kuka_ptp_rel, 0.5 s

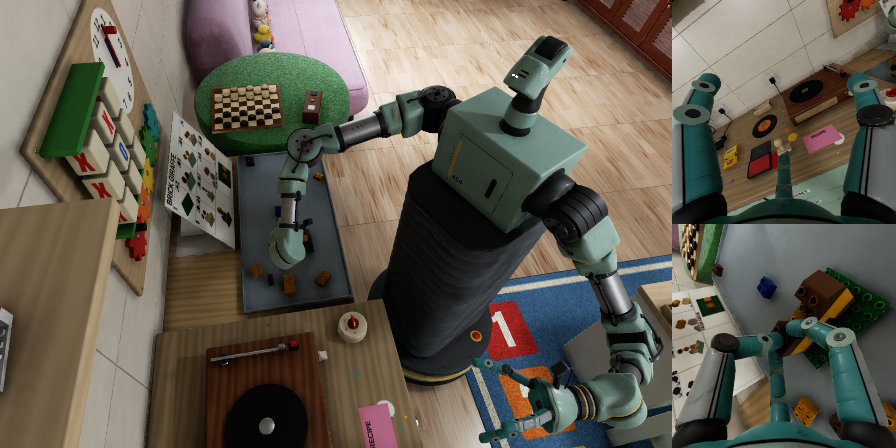R joints 81 25 -119 75 125 -129 32, 490 -349 89, -28 -68 -67, 24 63 -74, 18, tips 0 -9 139, 20 0 143, -21 0 143. L joints -16 45 38 122 -91 55 -141, 449 379 348, 84 -53 -7, -53 -85 3, 142, tips 0 82 147, 71 -41 147, -71 -41 147. Torso joints 369. Base. Camera 802 335 1138, -36 -47 -80, -82 58 3

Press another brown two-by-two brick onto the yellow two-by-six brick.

R: PTP_REL {A1 2.54, A2 0.44, A3 -1.00, A4 2.26, A5 2.53, A6 -1.06, A7 1.34}
R: GRIP(33.6)
R: SET_thumb({thumb_x 0.0, thumb_y -19.0, thumb_z 6.2})
R: SET_index({index_x 26.5, index_y 14.3, index_z 10.8})
R: SET_middle({middle_x -26.7, middle_y 14.2, middle_z 10.9})
L: PTP_REL {A1 -0.05, A2 -0.04, A3 0.07, A4 -0.02, A5 0.08, A6 0.04, A7 -0.10}
